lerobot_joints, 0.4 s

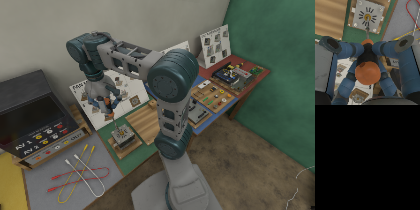R joints 4 -45 -2 100 1 82 -39, 465 189 1103, 0 0 -100, 20 98 0, 23, tips 0 -21 156, 23 0 156, 0 21 156, -23 0 157. Torso joints 592. Base. Camera 13 134 1562, 62 -24 -75, -37 -93 0
{"j1.pos": 4.4, "j2.pos": -44.8, "j3.pos": -2.4, "j4.pos": 100.1, "j5.pos": 0.5, "j6.pos": 82.4, "j7.pos": -38.8, "grip.pos": 15, "thumb_x.pos": 0.0, "thumb_y.pos": -20.9, "thumb_z.pos": 155.8, "index_x.pos": 23.4, "index_y.pos": 0.0, "index_z.pos": 156.5, "middle_x.pos": 0.0, "middle_y.pos": 21.4, "middle_z.pos": 156.3, "ring_x.pos": -22.9, "ring_y.pos": 0.0, "ring_z.pos": 156.6, "t1.pos": 592.5, "forward.pos": 0.0, "left.pos": 0.0, "turn_left.pos": 0.0}

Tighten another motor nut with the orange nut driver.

{"j1.pos": 6.9, "j2.pos": -51.4, "j3.pos": 1.3, "j4.pos": 95.9, "j5.pos": 0.9, "j6.pos": 82.9, "j7.pos": -85.4, "grip.pos": 5, "thumb_x.pos": 0.0, "thumb_y.pos": -1.6, "thumb_z.pos": 145.3, "index_x.pos": -9.0, "index_y.pos": 1.0, "index_z.pos": 135.8, "middle_x.pos": 0.0, "middle_y.pos": -10.0, "middle_z.pos": 136.5, "ring_x.pos": 9.5, "ring_y.pos": 1.0, "ring_z.pos": 135.9, "t1.pos": 592.5, "forward.pos": 0.0, "left.pos": 0.0, "turn_left.pos": 0.0}
